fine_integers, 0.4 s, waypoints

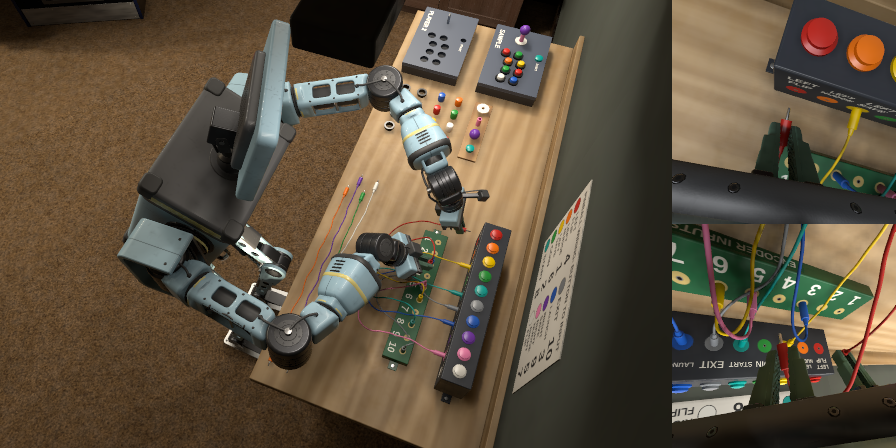R 612 48 117, 61 36 -70, -56 83 -6, 11. L 668 201 95, 37 5 -93, 9 -100 -2, 11. Base. Camera 612 -593 1396, -18 45 -87, 93 36 -1
61182,4845,11681,-7119,22480,2241,1097,66782,20064,9457,-30506,-1261,-5921,1057,0,0,0

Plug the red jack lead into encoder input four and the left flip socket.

61496,5327,7937,-5882,21774,2832,0,68297,19993,6229,-30681,130,-6106,0,54,-3,-1
